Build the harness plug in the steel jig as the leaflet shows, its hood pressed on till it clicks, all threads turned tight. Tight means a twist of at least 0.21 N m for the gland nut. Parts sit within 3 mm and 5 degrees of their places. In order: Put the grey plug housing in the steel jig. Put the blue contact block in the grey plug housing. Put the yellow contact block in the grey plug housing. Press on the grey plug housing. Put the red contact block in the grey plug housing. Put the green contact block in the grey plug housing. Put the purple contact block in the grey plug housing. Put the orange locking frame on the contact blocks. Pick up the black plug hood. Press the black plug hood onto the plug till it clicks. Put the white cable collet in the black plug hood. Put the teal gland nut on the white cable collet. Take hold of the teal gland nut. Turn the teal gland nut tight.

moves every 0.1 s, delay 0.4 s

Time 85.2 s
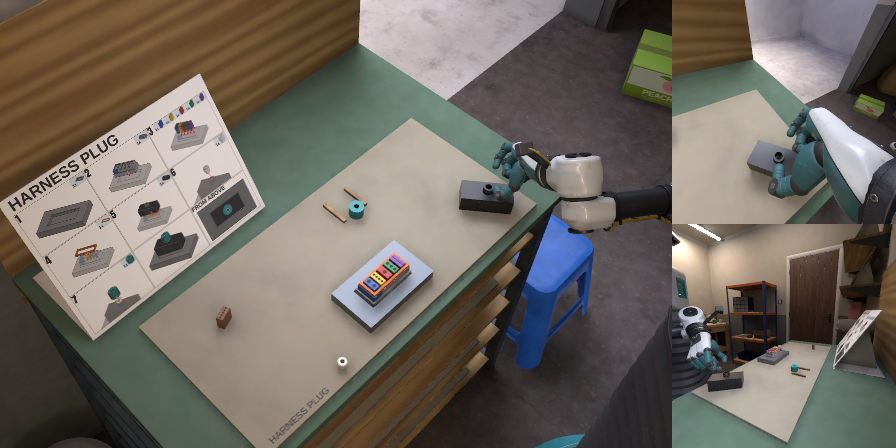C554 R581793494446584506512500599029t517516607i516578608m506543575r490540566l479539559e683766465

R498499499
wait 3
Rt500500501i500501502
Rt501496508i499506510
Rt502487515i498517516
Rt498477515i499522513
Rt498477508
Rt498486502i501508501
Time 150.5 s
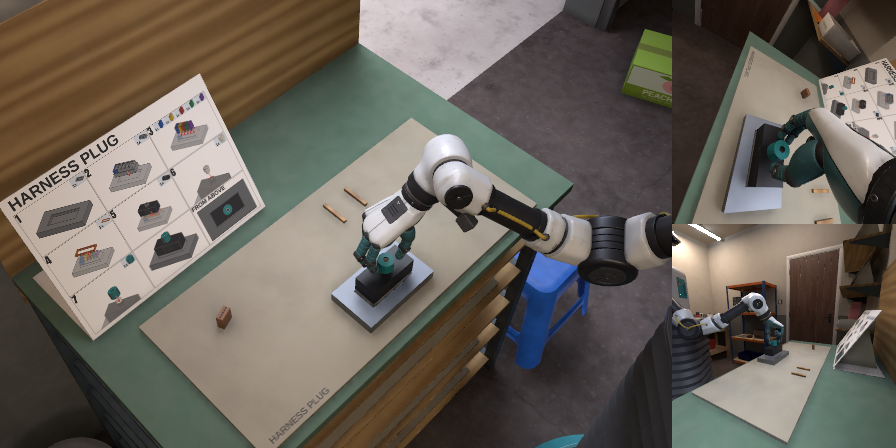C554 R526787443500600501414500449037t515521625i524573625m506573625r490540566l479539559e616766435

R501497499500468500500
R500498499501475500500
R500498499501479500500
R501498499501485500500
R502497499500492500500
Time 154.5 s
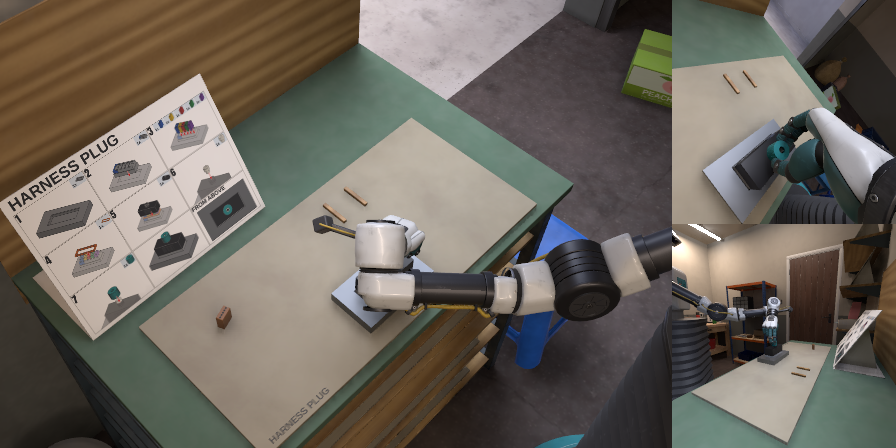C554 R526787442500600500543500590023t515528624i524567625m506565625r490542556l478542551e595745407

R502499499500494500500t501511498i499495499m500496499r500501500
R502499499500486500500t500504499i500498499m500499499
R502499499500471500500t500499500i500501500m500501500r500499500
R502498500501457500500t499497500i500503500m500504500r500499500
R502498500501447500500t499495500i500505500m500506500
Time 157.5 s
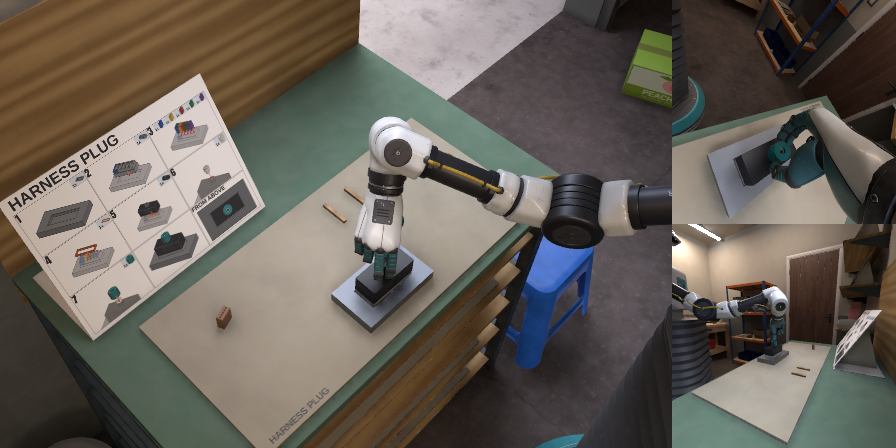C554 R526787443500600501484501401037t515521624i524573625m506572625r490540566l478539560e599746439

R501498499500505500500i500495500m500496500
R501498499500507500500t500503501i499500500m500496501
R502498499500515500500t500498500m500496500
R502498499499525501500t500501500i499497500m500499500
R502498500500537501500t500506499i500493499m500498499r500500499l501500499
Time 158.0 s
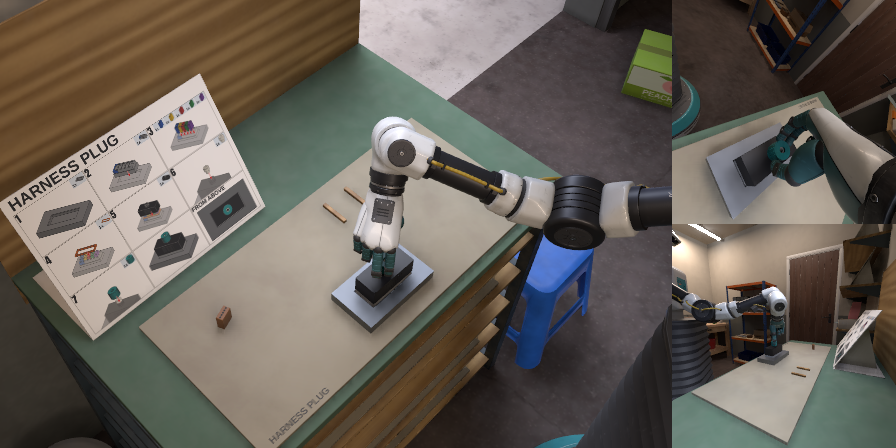C554 R525787443500600500478500403028t515525624i524567625m506568625r490540566l478539560e600748439

R502499501500545500500t501512497i500492498m500495497r500500497l501500497
R502499500500546500500t502514497i499492498m500492497
R501499500500540500500t502512497i499494498r500500497
R501499500500525500500r500500497l500500498
Ri499493498m499492497l500500498
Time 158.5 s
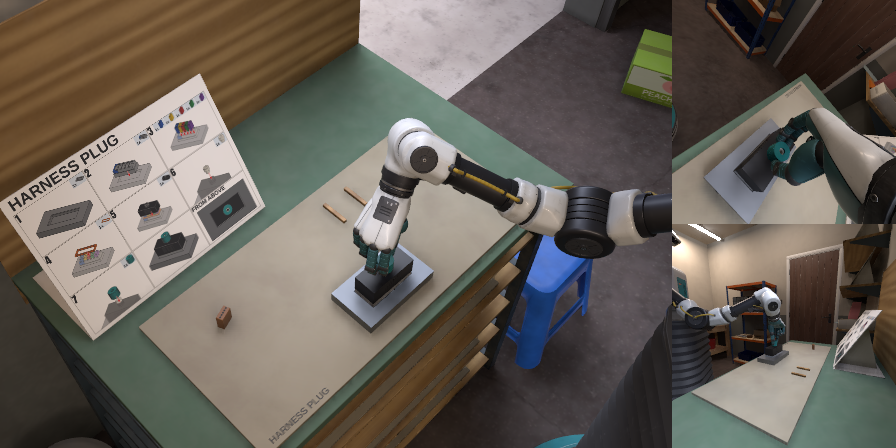C554 R525787443500600500447500415025t515526624i524565626m506566626r490540566l479539560e608757440

R501499500501502500500r500500497l500500498
Rt502511497r500500497l501501498
R501499499
Ri498493498r500501498l500501498
R501500499500501499500t503521493i498488496m500488495
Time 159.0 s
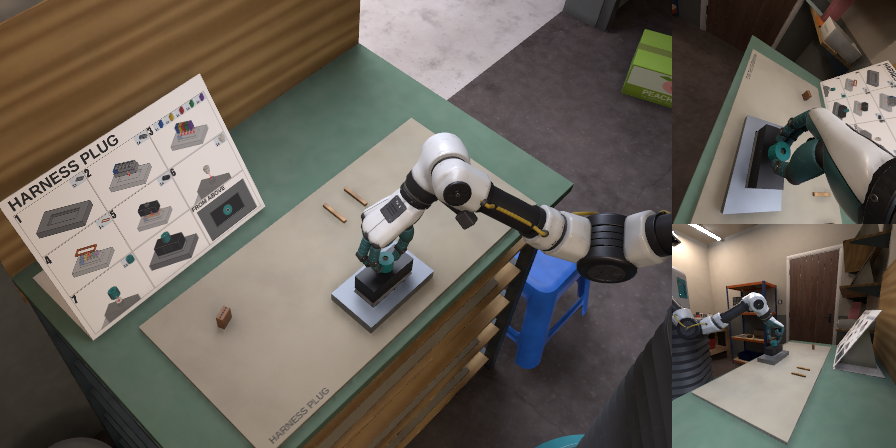C554 R526787443500600499411499455023t515527624i524564625m506566626r490540561l479540556e617767435

R501501499500503499500t505533486i497482493m500482491r500501499
R501502499500508500500t505536484i497480493m500480491r500501499l500501499
R502502499501514500500t505536484i496479492m499480491
R502503500501519500500r499501499l500501499
R502503500500521499500r499501499
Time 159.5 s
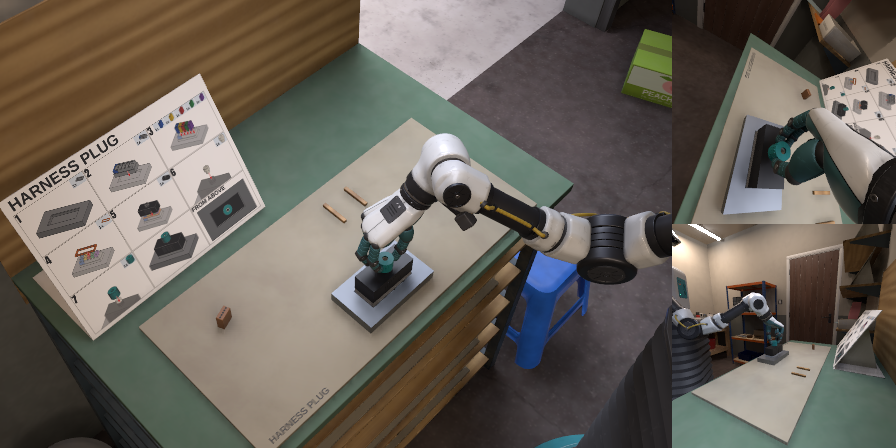C554 R526787443500600500410500457021t515528624i524564625m506565625r490540558l479541553e617767435

R502503500500521499500
R502503500500521499500
R502504500501521499500
R502504500501521499500
R502504500501521499500
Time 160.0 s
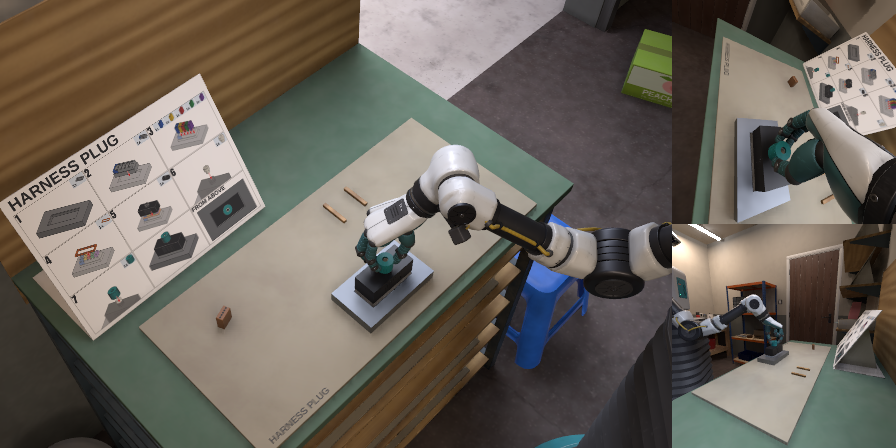C554 R526787443500600500402500483020t515529624i525564625m505565625r490542556l478542551e619769429

R502504500500521499500
R502504500500521499500
R502504500501521499500
R502504500501521499500
R502504500500521499500
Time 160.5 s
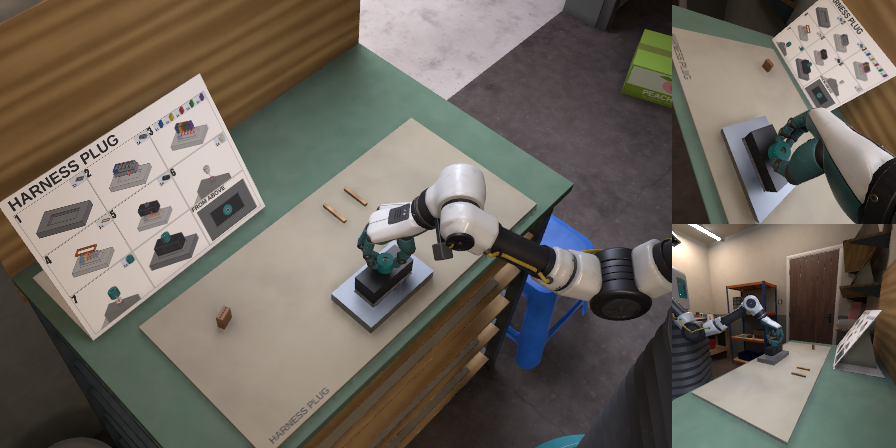C554 R526787443499600500402499519020t516529624i525564625m505564625r490542556l478542551e619771421

R502503500500521499500
R502503500500521498500
R503504500500521498500
R503504500500521499500
R503504500501521499500
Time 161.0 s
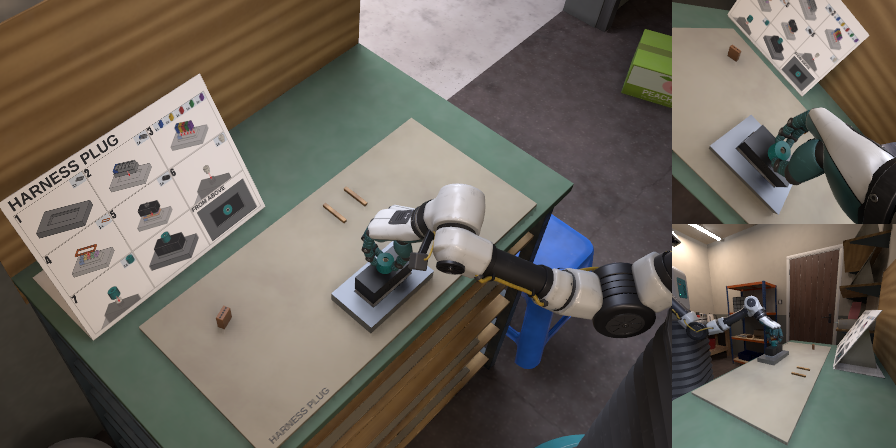C554 R526787443499600500415499552020t516529624i525564625m505564625r490542556l478542551e618771413

R503503500500521499500t504537483i495478491r500501499
R503504500500521498500
R503504500500522498500
R504504500500522498500
R504504500500522499500
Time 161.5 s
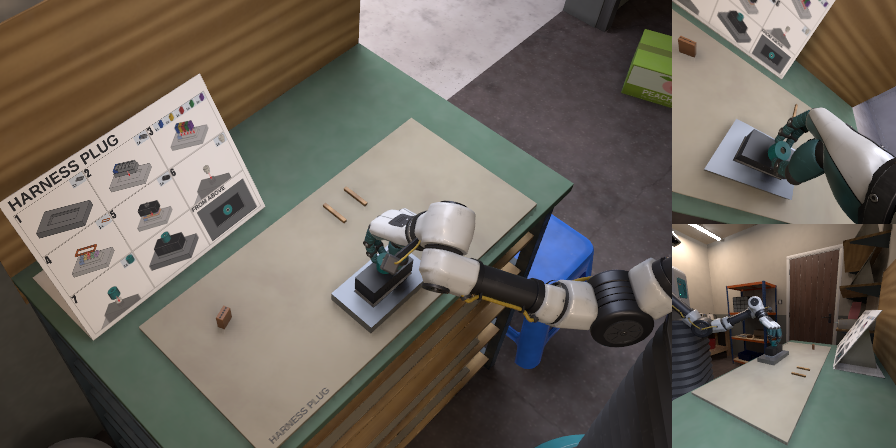C554 R526787443499600500439499579020t515529624i525563625m505564625r490542556l478542551e615768407

R504504500500519499500
R504504500500514498500t510537483i497480492
R505504500500510498500
R505504500500508499500
R505504499499507499500t513537483
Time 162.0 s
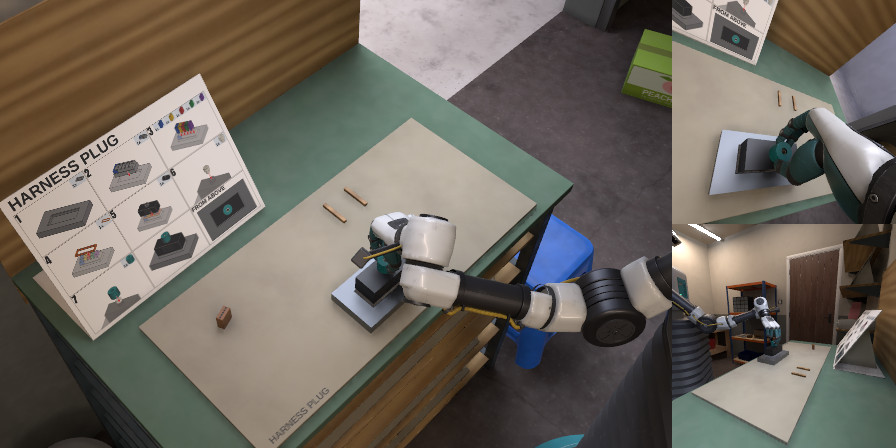C554 R525787443499600500470500595020t511529623i523563625m505564625r490543556l478542551e610763405

R505504499499508498500
R505505499500508498500
R505505499500508498500
R505504499499508499500t514538482
R501498499500499500500
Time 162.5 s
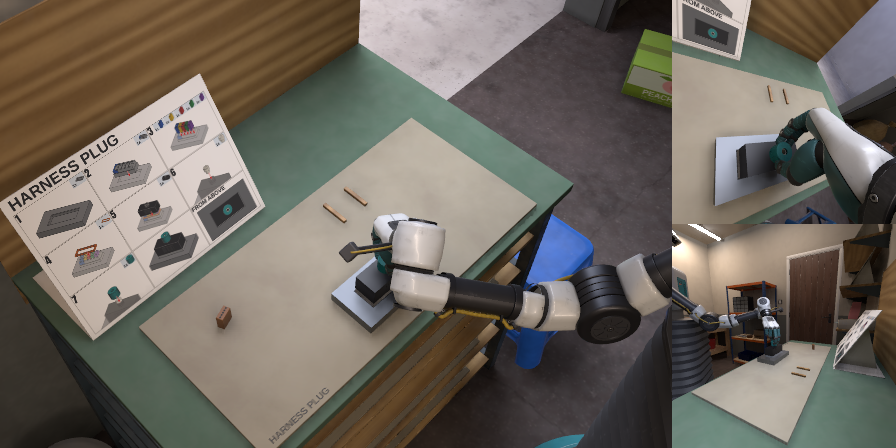C554 R525787443498600500484500599020t510529623i523562625m505565625r490543556l478542551e607761405

hold
hold
R502499499
Rt514538482i498480492
Rt508537483m500481491
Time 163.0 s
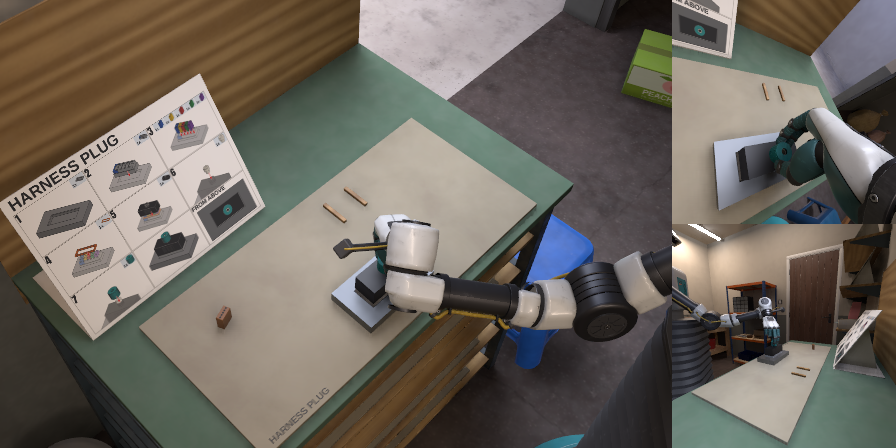C554 R525787443499600500492500600020t510528623i523562625m505564625r490543556l478542551e605759405

hold
R501499499
R501499499500500500500
R501498499
R501498499
hold
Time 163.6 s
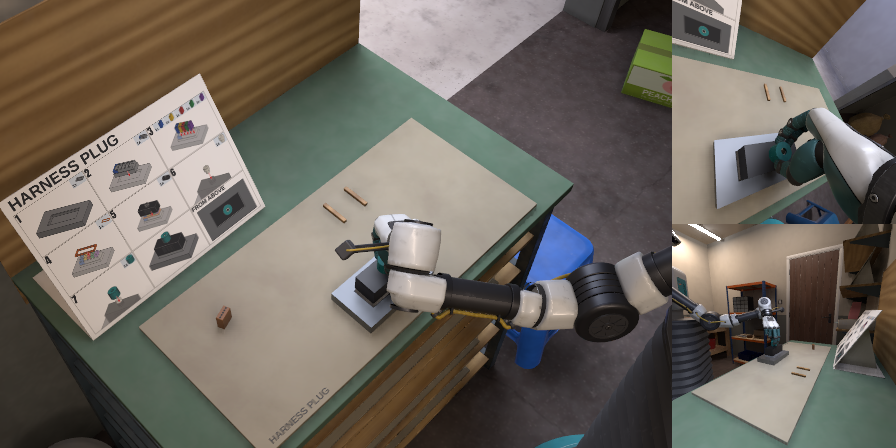C554 R525787443499600500489500599020t510529623i525562625m506565625r490543556l478542551e606759405

hold
R501499499t504520494i498490497m500490496
Rt501500500i500499500m500499500
Rt500498500i500502500m500502500
R501498499t500496500i500504500m500504500
Rt502491500i500511500m500510500r500499502l500499501
R501495498t504486500i500516500m500514500r500498506l501497503
R501485498t504491500i499511500m500509500r500499504l500499503
R501473499m500503500r500499503l501499505
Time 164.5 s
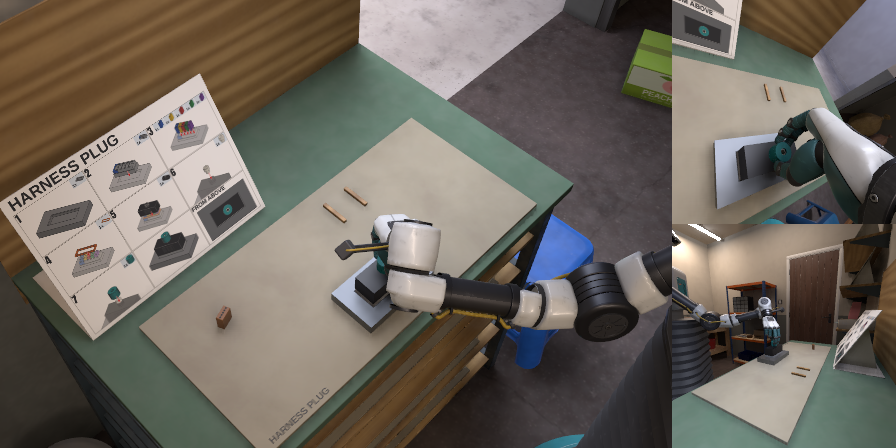C554 R525787443499600500489500599024t510526624i525564625m506567625r490543556l478542551e606759405

R504459499t501501501r500499505l500499504
R508451498l501499504
R519458496r500500504
R529471496l500500502
R530486496l500500501
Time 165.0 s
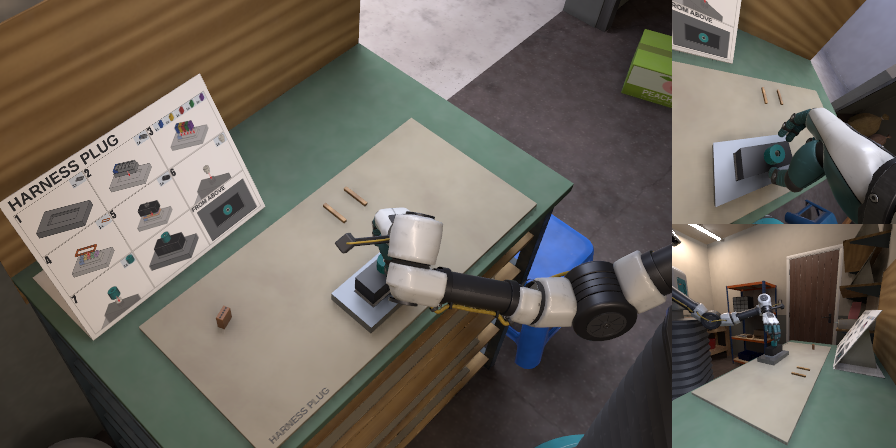C554 R526781443499600500489500599049t514514624i524578625m506579625r490541561l478540556e605758405

R523493497
R514498497
R508499498
R504499499
hold
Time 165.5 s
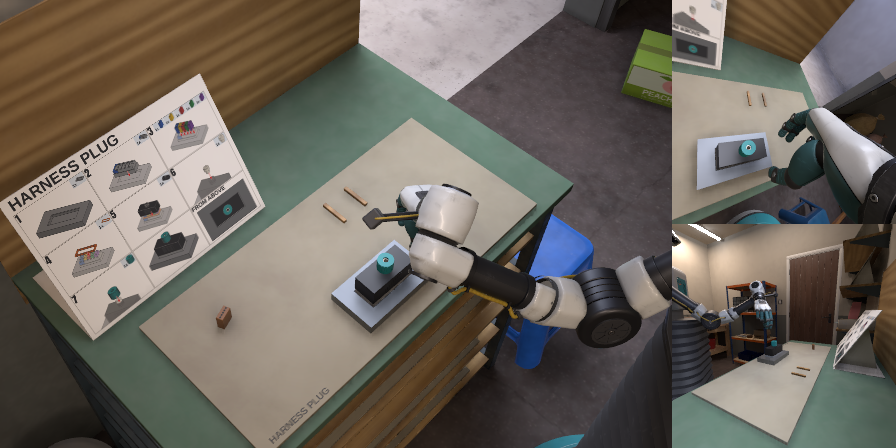C554 R536766442498600500489500599048t514516625i524578625m506578625r490540566l478539559e605758402

hold
hold
hold
hold
R500499499
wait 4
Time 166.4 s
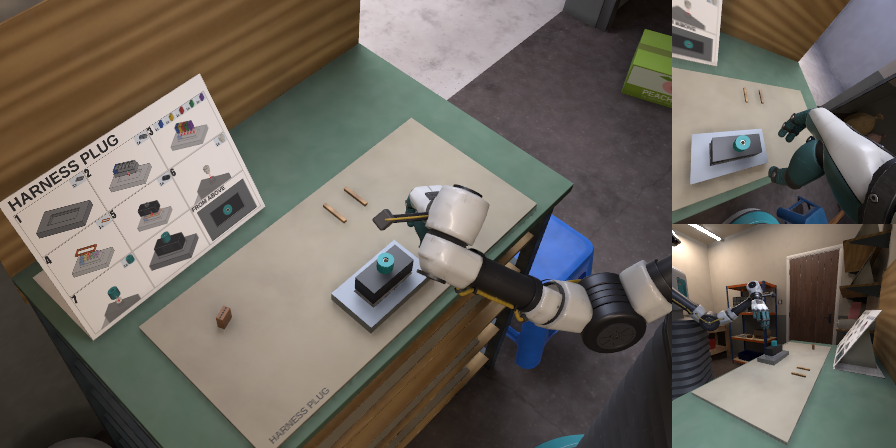C554 R539766441499600500489500599048t514516625i524578625m506578625r490540566l478539559e607760401

hold
hold
hold
hold
hold
